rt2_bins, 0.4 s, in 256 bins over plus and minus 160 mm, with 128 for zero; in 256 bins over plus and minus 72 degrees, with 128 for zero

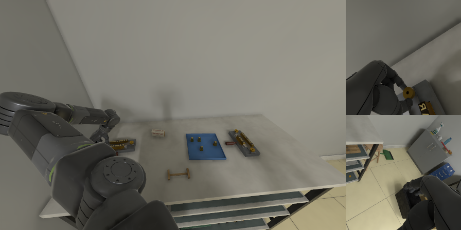R 318 -388 312, 1 0 -100, 100 0 1, 96, tips 15 -12 123, 21 106 124, 4 106 125, -13 107 122, -28 104 102. L -29 725 48, 0 0 -100, 92 -40 0, 8, tips 15 -31 124, 15 -63 125, 7 -45 63, -10 -43 56, -22 -41 51. Base. Head 56 32. Camera 52 74 575, 47 70 -54, 82 -57 -2

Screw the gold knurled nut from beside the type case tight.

0 128 128 128 128 128 128 0 128 128 128 128 128 128 128 128 128 128 128 128 128 128 128 126 131 128 128 128 47 255 127 128 128 127 128 128 128 128 128 128 128 128 128 128 128 128 128 128 128 128
